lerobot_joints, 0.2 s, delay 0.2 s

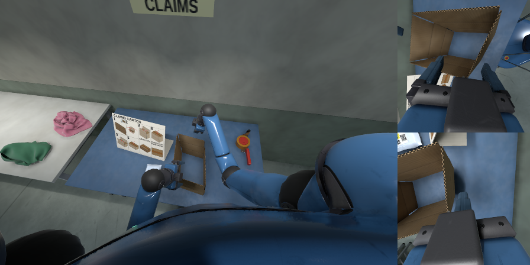R joints -9 18 100 12 -103 -58, 563 -97 296, 20 24 -95, 93 -34 11, 0. L joints -32 -20 143 8 -96 -76, 313 33 322, 31 -35 -88, -87 28 -41, 92. Torso joints 826. Base. Head -12 56. Camera 100 -14 980, 55 -12 -83, -21 -98 0
{"right_j1.pos": -8.5, "right_j2.pos": 17.6, "right_j3.pos": 99.7, "right_j4.pos": 12.2, "right_j5.pos": -103.4, "right_j6.pos": -58.1, "right_grip.pos": 0, "left_j1.pos": -32.4, "left_j2.pos": -20.3, "left_j3.pos": 143.4, "left_j4.pos": 7.8, "left_j5.pos": -96.2, "left_j6.pos": -75.8, "left_grip.pos": 98, "t1.pos": 826.4, "forward.pos": 0.0, "left.pos": 0.0, "turn_left.pos": 0.0, "pan.pos": -12.0, "tilt.pos": 56.1}

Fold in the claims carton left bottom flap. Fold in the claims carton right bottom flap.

{"right_j1.pos": -8.6, "right_j2.pos": 16.4, "right_j3.pos": 101.5, "right_j4.pos": 11.7, "right_j5.pos": -103.6, "right_j6.pos": -56.2, "right_grip.pos": 0, "left_j1.pos": -29.4, "left_j2.pos": -20.6, "left_j3.pos": 143.7, "left_j4.pos": 10.4, "left_j5.pos": -97.4, "left_j6.pos": -80.2, "left_grip.pos": 98, "t1.pos": 826.4, "forward.pos": 0.1, "left.pos": 0.0, "turn_left.pos": 0.0, "pan.pos": -12.0, "tilt.pos": 56.1}
